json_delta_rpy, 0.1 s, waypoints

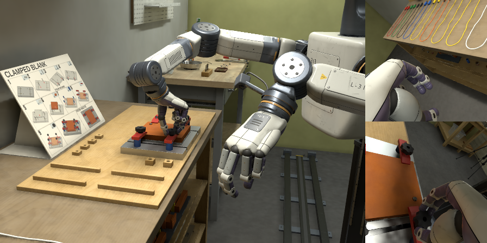R 528 -162 88, -2 -2 -100, -87 -49 3, 25, tips 15 28 124, 24 67 125, 6 67 125, -9 41 57, -21 40 52. L 505 413 166, 4 0 -100, -85 -53 -4, 32, tips 15 -23 124, 23 -70 126, 6 -70 125, -10 -40 66, -22 -39 59. Base. Camera 752 1081 494, -20 -94 -29, -98 20 3

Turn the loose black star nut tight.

{"right": {"position": {"x": 0.6, "y": -2.0, "z": -1.3}, "rotation": {"roll": 0.5, "pitch": 0.2, "yaw": -43.8}, "grip": 0.10, "thumb": {"thumb_x": 3.1, "thumb_y": 30.1, "thumb_z": -12.0}, "index": {"index_x": -2.7, "index_y": -16.1, "index_z": -5.0}, "middle": {"middle_x": -0.2, "middle_y": -15.1, "middle_z": -6.0}, "ring": {"ring_x": -0.1, "ring_y": 0.3, "ring_z": -0.6}, "little": {"little_x": 0.3, "little_y": 0.1, "little_z": 0.0}}, "left": {"position": {"x": 0.3, "y": -0.3, "z": -0.5}, "rotation": {"roll": 0.2, "pitch": 0.2, "yaw": -0.1}, "grip": 0.32, "thumb": {"thumb_x": 0.2, "thumb_y": -0.1, "thumb_z": 0.0}, "index": {"index_x": 0.0, "index_y": 0.5, "index_z": -1.0}, "middle": {"middle_x": 0.0, "middle_y": 0.1, "middle_z": 0.0}, "ring": {"ring_x": 0.0, "ring_y": 0.0, "ring_z": 0.1}, "little": {"little_x": 0.1, "little_y": -0.2, "little_z": -0.7}}, "base": {"forward": -0.1, "left": -0.2, "turn_left": 0.0}}
